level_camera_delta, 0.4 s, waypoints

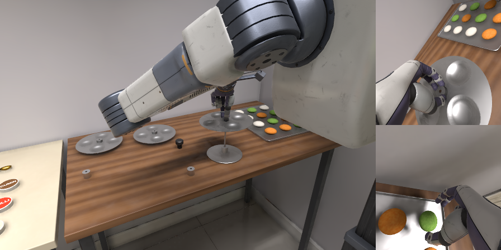R 520 416 1003, 0 100 0, 100 0 -9, 66, tips 15 6 124, 24 87 125, 6 88 125, -10 40 66, -21 39 60. L 130 322 774, 0 100 0, -5 0 -100, 16, tips 15 -32 123, 24 -63 125, 5 -63 125, -10 -43 56, -22 -42 51. Base. Camera 484, -1 42 91, 100 3 0

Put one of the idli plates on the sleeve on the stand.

R501501501500500500501t500499500i500500500m500500500r500500500l501500500 L501509497501499503485t503474489i498514495m500513494r500500500l501501501 B500500500
